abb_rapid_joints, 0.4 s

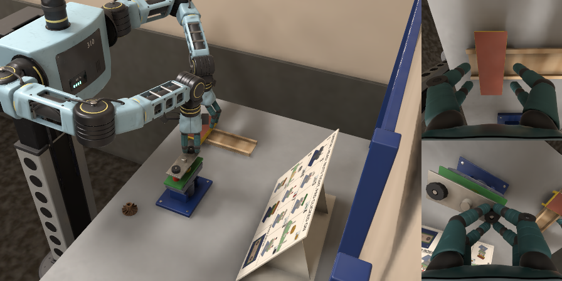R joints 89 8 -96 84 -90 84 139, 447 43 161, 0 0 -100, -46 89 0, 3, tips 19 -10 130, 19 10 131, -19 9 130, -19 -10 130. L joints 94 76 -120 124 -104 68 50, 365 298 73, 0 -1 -100, 100 -2 0, 70, tips 19 43 131, 19 -43 131, -19 -43 131, -19 43 131. Torso joints 781. Base. Camera 936 -879 1035, -32 71 -63, 90 43 1
T_ROB_R: MoveAbsJ [89.1,7.8,-96.1,83.9,-90.3,83.7,138.8], vmax, fine, tool0;
T_ROB_R: g_MoveTo 3.2;
T_ROB_R: Set_thumb [18.9,-9.7,130.5];
T_ROB_R: Set_index [18.6,9.7,130.6];
T_ROB_R: Set_middle [-18.6,9.4,130.3];
T_ROB_R: Set_ring [-18.6,-9.9,130.1];
T_ROB_L: MoveAbsJ [94.0,75.7,-119.8,123.7,-104.4,67.6,49.5], vmax, fine, tool0;
T_ROB_L: g_MoveTo 70.0;
T_ROB_L: Set_thumb [18.6,43.1,131.4];
T_ROB_L: Set_index [18.6,-43.1,131.2];
T_ROB_L: Set_middle [-18.6,-42.9,130.9];
T_ROB_L: Set_ring [-18.6,43.0,130.7];
Set_torso [781.3];
Set_base [0.0,0.0,0.0];

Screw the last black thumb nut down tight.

T_ROB_R: MoveAbsJ [89.0,7.9,-96.0,84.1,-90.4,83.9,78.4], vmax, fine, tool0;
T_ROB_R: g_MoveTo 14.4;
T_ROB_R: Set_thumb [18.9,-15.0,130.8];
T_ROB_R: Set_index [18.6,15.6,130.8];
T_ROB_R: Set_middle [-18.6,15.4,131.3];
T_ROB_R: Set_ring [-18.6,-14.9,130.3];
T_ROB_L: g_MoveTo 70.4;
T_ROB_L: Set_index [18.6,-43.4,131.1];
T_ROB_L: Set_middle [-18.6,-43.5,130.8];
T_ROB_L: Set_ring [-18.6,43.9,130.6];
Set_base [0.2,0.0,0.0];
